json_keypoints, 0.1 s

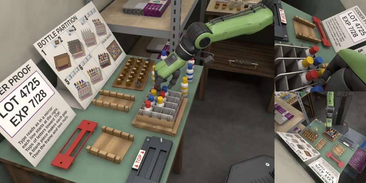R 498 -253 92, 2 -21 -98, 100 6 1, 12, tips 15 28 124, 15 66 125, 7 45 69, -10 40 64. Base. Camera 808 456 688, -22 -75 -62, -95 31 -5
{"arm": {"points": [495.7, -228.3, 208.9, 482.3, -254.1, 91.4, 514.4, -252.2, 91.7], "thumb": [15.0, 28.1, 124.4], "index": [15.1, 66.1, 125.4], "middle": [6.5, 44.6, 68.9], "ring": [-9.9, 39.6, 64.3]}, "base": [0.0, 0.0, 0.000]}

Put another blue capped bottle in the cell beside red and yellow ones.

{"arm": {"points": [495.8, -228.3, 209.8, 482.3, -254.1, 92.3, 514.5, -252.3, 92.6], "thumb": [15.2, 27.9, 124.4], "index": [14.9, 65.7, 125.3], "middle": [6.5, 44.6, 70.6], "ring": [-9.9, 39.7, 64.7]}}
